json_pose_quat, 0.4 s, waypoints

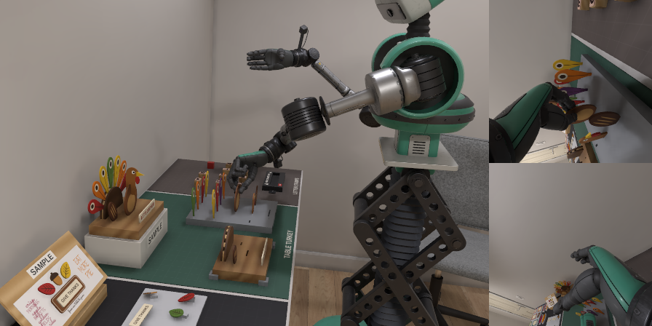R 471 -200 458, 16 99 -1, 99 -16 -5, 96, tips 15 -12 123, 21 106 124, 4 106 125, -13 107 122, -28 104 102. L 477 105 80, 5 76 -64, -100 1 -6, 0, tips 15 -41 124, 23 -53 126, 7 -54 124, -10 -40 63, -21 -39 57. Base. Camera 202 1407 589, 19 -93 -30, -98 -21 5
{"right": {"position": [0.471, -0.200, 0.458], "rotation": [0.469, -0.553, -0.448, -0.524], "gripper": 0.096, "thumb": [0.015, -0.012, 0.123], "index": [0.021, 0.106, 0.124], "middle": [0.004, 0.106, 0.125], "ring": [-0.013, 0.107, 0.122], "little": [-0.028, 0.104, 0.102]}, "left": {"position": [0.477, 0.105, 0.080], "rotation": [0.319, -0.645, 0.636, 0.278], "gripper": 0.000, "thumb": [0.015, -0.041, 0.124], "index": [0.023, -0.053, 0.126], "middle": [0.007, -0.054, 0.124], "ring": [-0.010, -0.040, 0.063], "little": [-0.021, -0.039, 0.057]}, "base": [0.000, 0.000, 0.000]}

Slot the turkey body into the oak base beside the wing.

{"right": {"position": [0.470, -0.200, 0.458], "rotation": [0.468, -0.553, -0.448, -0.523]}, "left": {"position": [0.477, 0.105, 0.092], "rotation": [0.317, -0.648, 0.635, 0.277], "thumb": [0.017, -0.060, 0.116], "index": [0.021, -0.043, 0.122], "middle": [0.006, -0.047, 0.121], "ring": [-0.009, -0.040, 0.058], "little": [-0.021, -0.040, 0.053]}}
